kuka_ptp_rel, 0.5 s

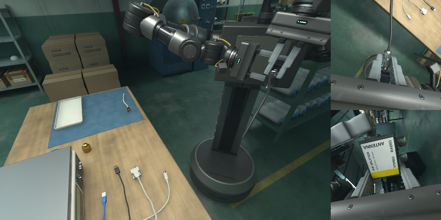R joints -63 141 59 139 17 -26 0, 441 5 341, 36 93 -8, 7 -11 -99, 55. L joints 136 2 -103 83 -69 38 -23, 521 -24 362, 18 -20 -96, -37 -92 12, 17. Torso joints 699. Camera 961 -152 513, -77 -29 -57, -33 94 -3

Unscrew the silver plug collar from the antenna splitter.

R: PTP_REL {A1 -0.01, A2 0.17, A3 0.02, A4 -0.14, A5 -0.02, A6 -0.01, A7 0.10}
R: GRIP(44.7)
L: PTP_REL {A1 -0.05, A2 0.11, A3 0.05, A4 0.18, A5 -0.02, A6 -0.27, A7 0.34}
L: GRIP(29.5)
